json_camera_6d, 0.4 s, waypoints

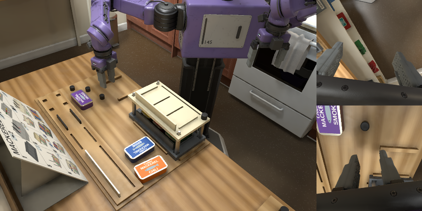R -207 -97 1055, -1 76 65, 57 -53 63, 38. L 383 -155 943, -4 74 67, 100 0 6, 94. Base. Camera 757, 4 -74 -67
{"right": {"position": [-0.207, -0.097, 1.055], "rotation": [-0.819, -0.378, 0.431, 0.573, -0.528, 0.627], "gripper": 0.038}, "left": {"position": [0.383, -0.155, 0.943], "rotation": [-0.044, -0.669, 0.742, 0.998, 0.001, 0.060], "gripper": 0.094}, "base": [0.000, 0.000, 0.000]}

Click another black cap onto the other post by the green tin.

{"right": {"position": [-0.241, -0.061, 1.112], "rotation": [-0.823, -0.405, 0.400, 0.567, -0.530, 0.631], "gripper": 0.038}, "left": {"position": [0.383, -0.154, 0.943], "rotation": [-0.044, -0.669, 0.742, 0.998, 0.001, 0.060], "gripper": 0.094}, "base": [0.000, 0.000, 0.000]}
